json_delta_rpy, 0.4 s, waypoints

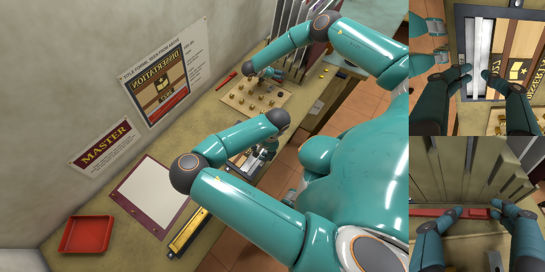R 482 -458 39, -26 -79 -56, -95 10 30, 50, tips 0 -35 146, 12 33 147, -12 33 147. L 306 -7 51, 6 0 -100, 100 -1 6, 15, tips 0 16 145, 12 -17 147, -12 -16 147. Base. Camera 214 351 740, 39 -35 -85, -76 -64 -8

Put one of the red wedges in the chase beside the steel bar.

{"right": {"position": {"x": -57.3, "y": 3.8, "z": -3.2}, "rotation": {"roll": 0.2, "pitch": 0.7, "yaw": 0.2}, "grip": 0.41, "thumb": {"thumb_x": 0.0, "thumb_y": -1.1, "thumb_z": 0.5}, "index": {"index_x": 0.0, "index_y": 0.1, "index_z": -0.1}, "middle": {"middle_x": 0.0, "middle_y": 0.1, "middle_z": -0.1}}, "left": {"position": {"x": 33.5, "y": 22.8, "z": 24.1}, "rotation": {"roll": -5.3, "pitch": -7.6, "yaw": 0.7}, "grip": 0.14, "thumb": {"thumb_x": 0.0, "thumb_y": 2.2, "thumb_z": 1.2}, "index": {"index_x": 0.0, "index_y": 1.0, "index_z": -0.2}, "middle": {"middle_x": 0.0, "middle_y": -1.0, "middle_z": 0.0}}, "base": {"forward": 0.0, "left": -0.2, "turn_left": 0.0}}
